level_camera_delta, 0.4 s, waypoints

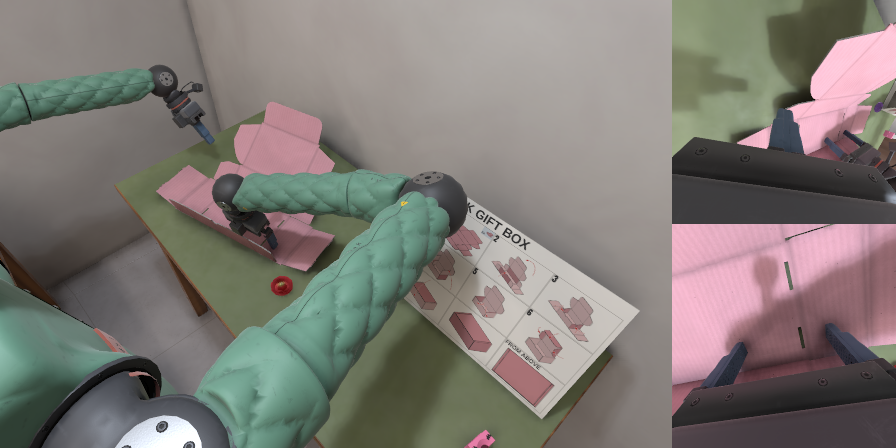R -237 942 772, 11 98 17, 84 0 -54, 110. L -405 859 1085, 49 85 -20, 63 -50 -59, 0. Base. Camera 959, -2 76 65, 100 2 0

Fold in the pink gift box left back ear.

R501509499500500500501 L501529487490487494500 B500500500
